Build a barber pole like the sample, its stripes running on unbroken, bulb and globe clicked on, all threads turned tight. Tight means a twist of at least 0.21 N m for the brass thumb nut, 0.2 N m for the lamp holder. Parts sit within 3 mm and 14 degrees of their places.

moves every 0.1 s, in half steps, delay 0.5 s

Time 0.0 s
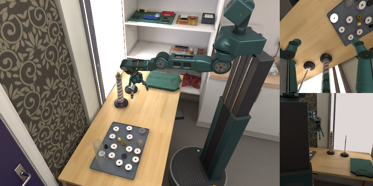C540 R490737543500600500401500484148t500416653i573542653m427542653e532659520

hold
R499500496500498500500
R495502491501494502500
R488520477499488503500t500506500i495497500m505497500
R483546457498480505500t500512500i490494500m510494500
R486568439498476505500t500511500i490494500m510494500
R488570428498476505500t500508500i491495500m509495500
R496568421496478501500t500506500i491495500m509495500
R501558415497480499500t500505500i491495500m509495500
R506548420497484497500t500506500i491495500m509495500
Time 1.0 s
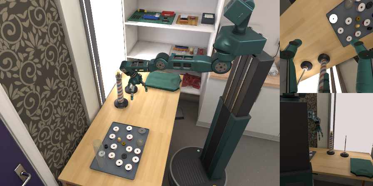C540 R488740540499600499402499478143t500420653i569540653m431540653e531660519

R506526449497490499500t500507500i491495500m509495500
R503508484t500508500i490494500m510494500
Rt500508500i490494500m510494500
Rt500508500i490494500m510494500
Rt500508500i491495500m509495500
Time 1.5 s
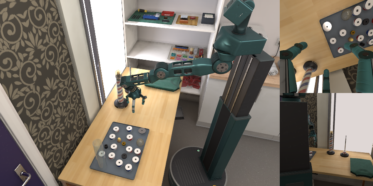C540 R487757520498600496409497458111t500433653i554531653m446531653e531670507

Rt500508500i495497500m505497500
R499500498t500510500i497498500m503498500
Rt500502499i495497499m505497499
Rt500515497i479488493m521488493
R500500500t500504500i501500500m499500500
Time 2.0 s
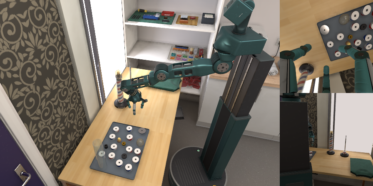C540 R487760516498600495410496456080t500446653i539523653m461523653e530670503

R499506492500498500500t500502500
R500520470500494500500t500498501
R502536444500488500500
R505548420500482500500e521560449
R513560403499476503500e527574442
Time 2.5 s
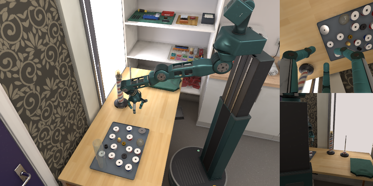C540 R487760515498600495410496456047t500461651i524514650m475514650e530671503

R524568390497474503500e541582435
R539570385497472503500
R553568389496470501500
R562562397496470501500
R563552411496474501500
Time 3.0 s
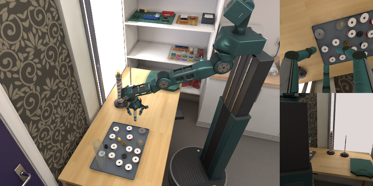C540 R488768502499600495415496447064t500460652i535520653m465520653e533680496

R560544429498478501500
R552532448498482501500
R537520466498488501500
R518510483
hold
